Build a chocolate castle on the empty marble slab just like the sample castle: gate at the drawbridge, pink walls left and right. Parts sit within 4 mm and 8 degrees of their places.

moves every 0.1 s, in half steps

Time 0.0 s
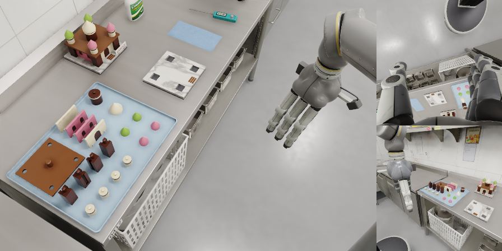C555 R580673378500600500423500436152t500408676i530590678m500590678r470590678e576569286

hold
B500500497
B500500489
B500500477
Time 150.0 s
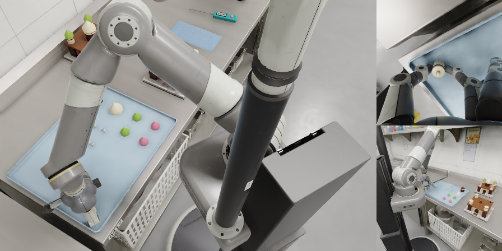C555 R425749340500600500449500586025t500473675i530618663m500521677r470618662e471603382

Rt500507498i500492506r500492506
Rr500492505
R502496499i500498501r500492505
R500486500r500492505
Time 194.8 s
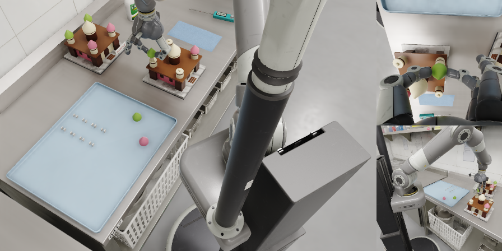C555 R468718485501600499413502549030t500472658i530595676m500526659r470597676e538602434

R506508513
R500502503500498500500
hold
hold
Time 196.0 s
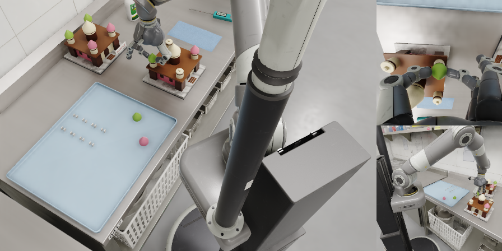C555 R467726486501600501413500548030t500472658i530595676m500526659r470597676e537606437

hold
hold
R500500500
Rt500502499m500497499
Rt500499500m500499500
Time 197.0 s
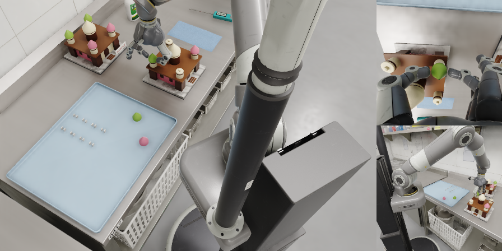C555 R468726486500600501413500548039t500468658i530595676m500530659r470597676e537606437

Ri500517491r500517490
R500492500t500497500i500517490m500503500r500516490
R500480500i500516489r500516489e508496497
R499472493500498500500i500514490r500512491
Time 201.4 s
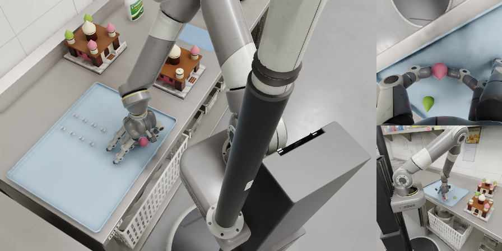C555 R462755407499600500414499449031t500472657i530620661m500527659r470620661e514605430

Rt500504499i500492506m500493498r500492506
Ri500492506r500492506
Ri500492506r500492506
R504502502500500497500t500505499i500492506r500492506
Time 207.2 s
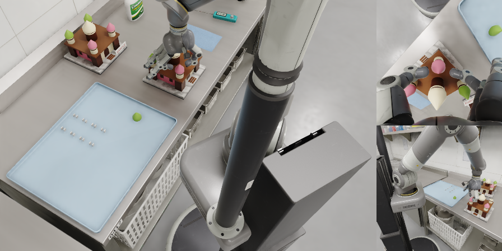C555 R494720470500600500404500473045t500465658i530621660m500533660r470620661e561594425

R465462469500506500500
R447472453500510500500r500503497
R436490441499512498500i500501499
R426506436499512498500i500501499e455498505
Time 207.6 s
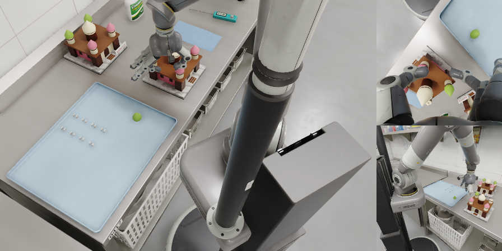C555 R484715461500600500402500480046t500464658i530624657m500533660r470622659e554589422

R426520436500512500500r500504497
R429528436498512501500
R432536437498512501500r500502498
R434544440500512503500
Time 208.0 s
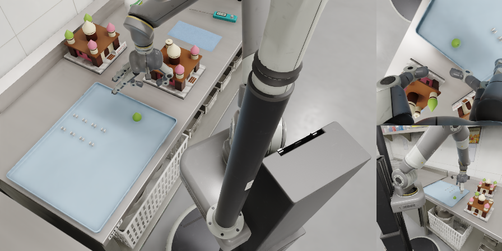C555 R468721447501600500401501489046t500464658i530624657m500533660r470625657e542591424

R438556444501512502500
R445564449501510502500e436536525
R456570461500506503500
R469572474498504501500
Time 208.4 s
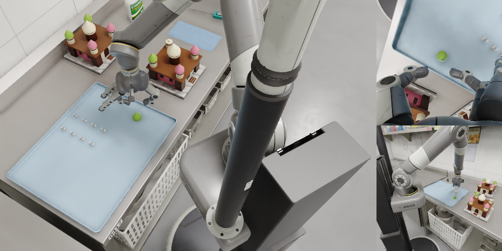C555 R455737436500600500400500497046t500464658i530624657m500533660r470624657e528599430

R483556485
R493536495501502502500
R500516497
R503504500
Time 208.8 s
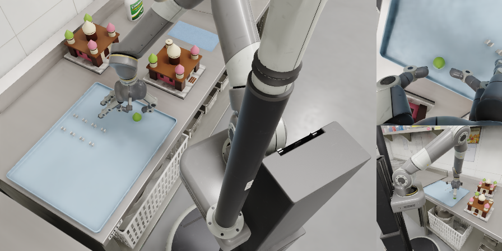C555 R453744434500600500400500499046t500464658i530624657m500533660r470624657e522604432

hold
hold
hold
hold
R500508500500498500500
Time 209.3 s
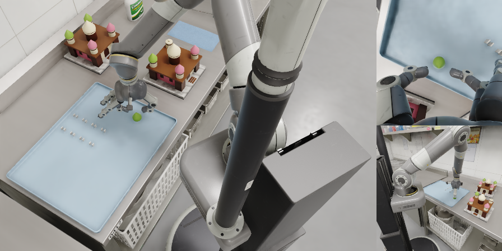C555 R453744435500600500400500498046t500464658i530624657m500533660r470624657e522604432

R500520500
R500538500
R502548499
R502540499
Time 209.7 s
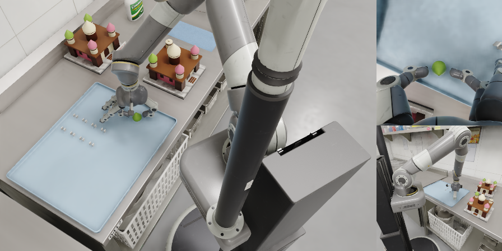C555 R453753434500600500400500498046t500464658i530624657m500533660r470624657e518608434

R502524499
R500510500
hold
Rt500502500m500496501
Rt500510500m500488501
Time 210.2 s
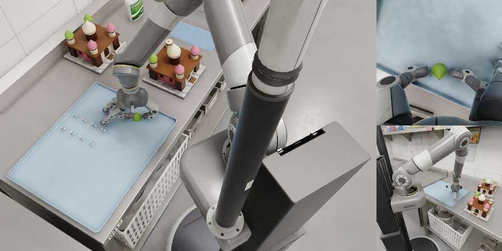C555 R453754435500600500400500498045t500465658i530624657m500533660r470624657e517610435

Rm500488500
Rt500502499m500499499
Rt500502498i500497503m500499498r500497503
Rt500504498i500494505m500495497r500493506
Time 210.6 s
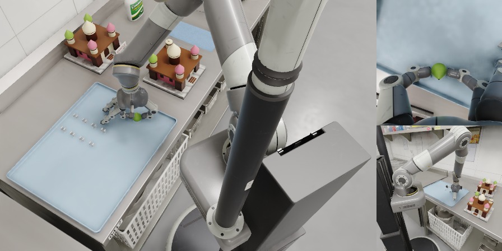C555 R453754435500600500400500498033t500470658i530624657m500526660r470624657e517610435

R500502500i500493506m500493498r500493506
Rt500504499i500492506m500493498r500492506
Rt500505499i500492506m500493498r500492506
Ri500492506r500492506
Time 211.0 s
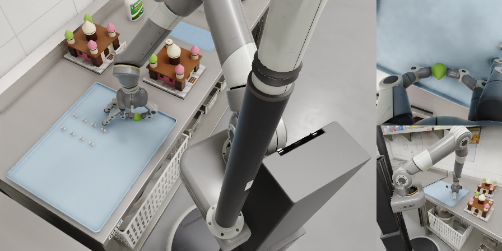C555 R453754435499600500400499498031t500471657i530618662m500525659r470618663e517610435

Ri500492506r500492506
Ri500492505
R504502499i500492505r500492506
hold
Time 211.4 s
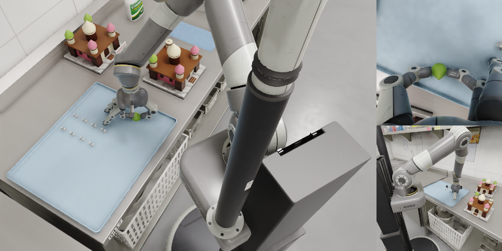C555 R453754435498600500400498498030t500472658i530614665m500525659r470615665e518609435

R504502499i500492505r500492505
R504500499
R504488499i500492505r500492505
R504470502i500492505r500492505
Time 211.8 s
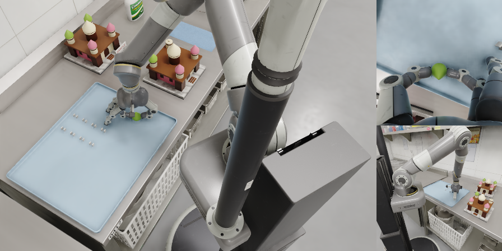C555 R453753435498600500400498498030t500472658i530609668m500525659r470610668e518608435

R503440510i500492505r500492505e528470488
R509414521i500493504r500492505e548458483
R515406539i500493504r500493504e555456479
R519408554t500505498i500493504e555462479
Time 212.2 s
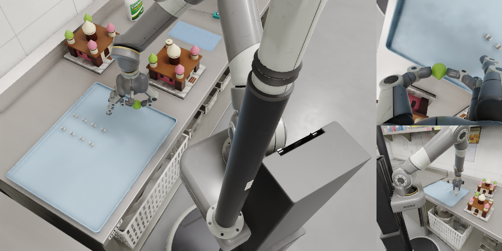C555 R455739438499600500400499498030t500472658i530601673m500525659r470602674e527600431

R523416568e553470483
R528426577e548480490
R531436585
R534442591
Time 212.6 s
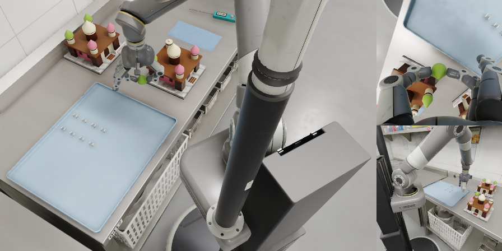C555 R461720455500600500400500498030t500472658i530595676m500525659r470599675e538595428

R536452594
R536460597
R538466600
R538472603
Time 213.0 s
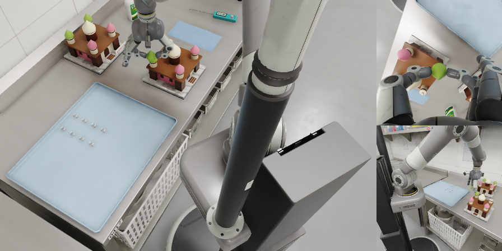C555 R469710476500600500400500498030t500472658i530595676m500525659r470599675e544596429

R537480601e508530527
R538490603e505538532
R538502603502502499500e499542534
R537516598e493548536
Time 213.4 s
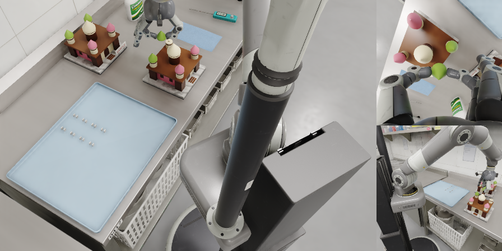C555 R478708499500600499400500498030t500472658i530595676m500525659r470599675e545604436

R532534582502500499500e493550536
R523544561e494548531
R512544534e495536522
R504536515
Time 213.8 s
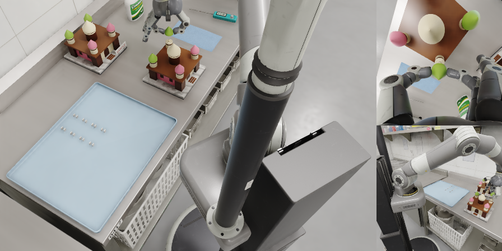C555 R483716513501600499400501498030t500472658i530595676m500525659r470599675e544615443

R500518503
hold
hold
R499512498
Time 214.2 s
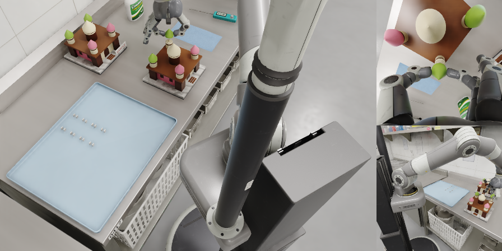C555 R483719513501600500400501498030t500472658i530595676m500525659r470599675e544616443

R496524498
R496528498501500502500
R499522498
R502518499
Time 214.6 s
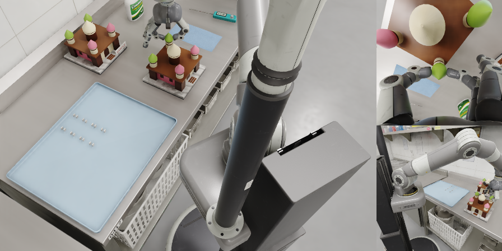C555 R483724513500600500400500498030t500472658i530595676m500525659r470599675e544618444

R500516500
R500510500
hold
hold
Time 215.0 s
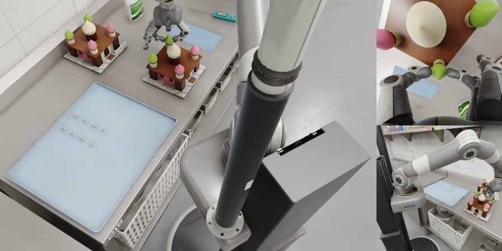C555 R483726513500600500400500498030t500472657i530595676m500526659r470599675e544619445

hold
hold
hold
Rt500502499m500496499
Rt500500499m500499500
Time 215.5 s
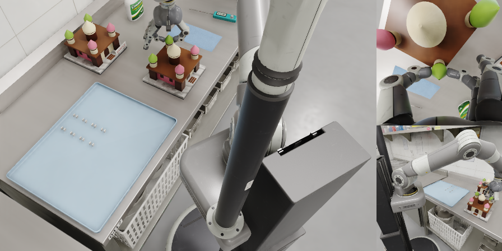C555 R483726513500600501400500498030t500472657i530595676m500526660r470599675e544619445

Rt500498500m500501500
Rt500497500m500503500
R500502500t500496501m500504500
hold
Rt500498500i500510495r500509495
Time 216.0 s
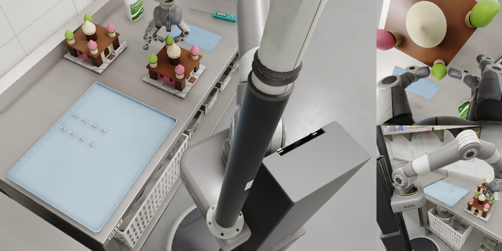C555 R483726513500600500400500498039t500468658i530595676m500530660r470599675e544619445

Ri500517491r500515491
Ri500517490r500516490
Ri500514490r500513490
R500492500t500497500i500511492m500503500r500510492
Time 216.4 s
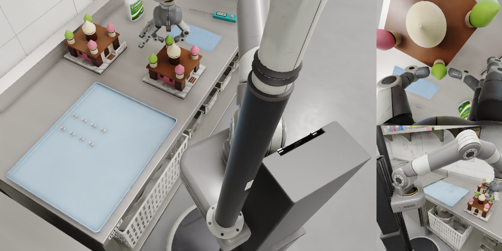C555 R483726513500600500400500498040t500467657i530614666m500530660r470616665e544619445

R500480500i500510492r500508493
R500460500i500507494r500506495
R502436499
R502416493t500496505m500507508e507462479
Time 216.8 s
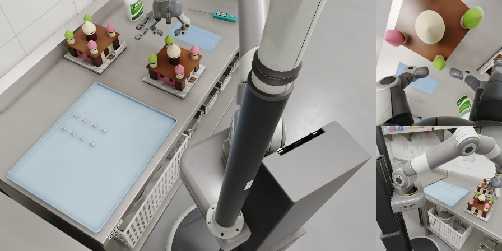C555 R483718513500600501400500498045t500465657i530624658m500533660r470624658e544614442

R504408489t500491514m500509515e509458475
R510412477499500498500t500489516e511452469
R514424463m500506508
R522440447m500504504
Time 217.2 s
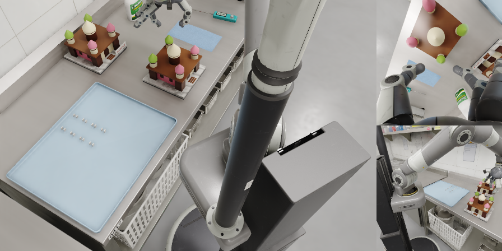C555 R485697507500600501400500498069t500453674i530624657m500545676r470624657e547603435

R528454429t500497503
R533470420t500501500
R533484420t500501499
R527494435e531464455
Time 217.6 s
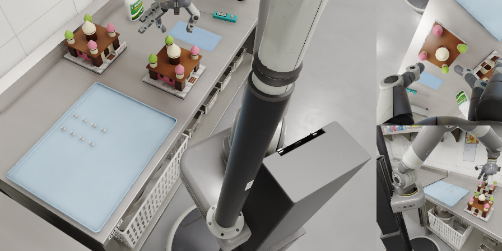C555 R492691490500600501400500498071t500452676i530624657m500547677r470624657e554590422

R519498457
R510500477
R503500490
hold
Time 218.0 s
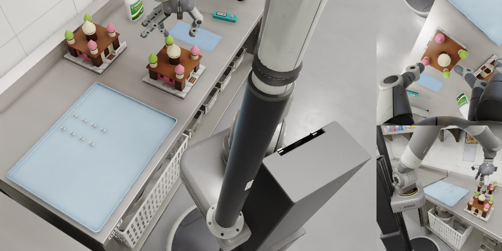C555 R494691485500600501400500498071t500452675i530624657m500547677r470624657e557587418

hold
hold
hold
R500500500
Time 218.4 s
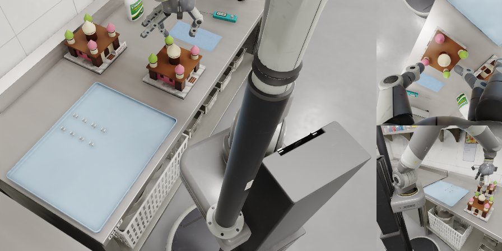C555 R494691485500600500400500498071t500452675i530624657m500547677r470624657e557587418

hold
hold
hold
hold
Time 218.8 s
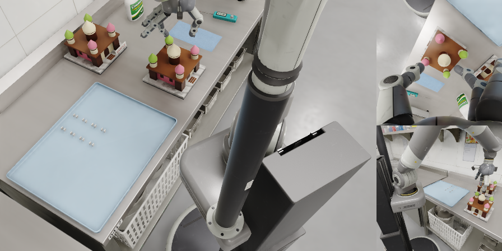C555 R494691485500600500400500498071t500452675i530624657m500547677r470624657e557587418

hold
hold
hold
hold
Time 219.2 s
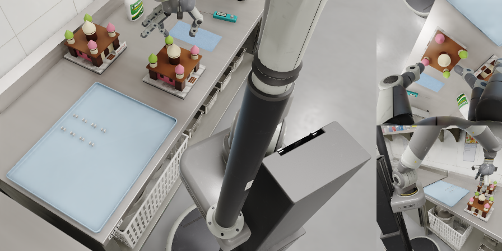C555 R494691485500600500400500498071t500452675i530624657m500547677r470624657e557587418

done
